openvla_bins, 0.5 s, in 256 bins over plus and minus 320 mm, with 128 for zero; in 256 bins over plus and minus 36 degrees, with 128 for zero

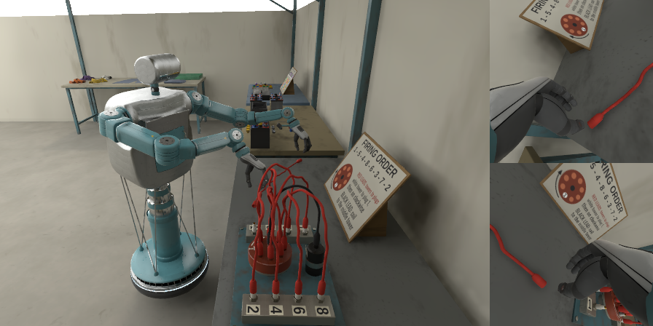R 46 95 1254, -6 98 17, 96 10 -26, 32, tips 15 23 124, 21 71 125, 4 70 125. L 324 -78 1685, 7 89 45, -73 -27 63, 31, tips 15 -24 125, 22 -70 126, 4 -70 125. Base. Camera 699, -2 -91 -41

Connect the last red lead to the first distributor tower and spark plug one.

128 133 131 127 126 128 87 128 128 128 128 128 128 128 128 128 128 128 128 128 130 129 84 128 128 128 128 128 128 128 128 128 128 128 128
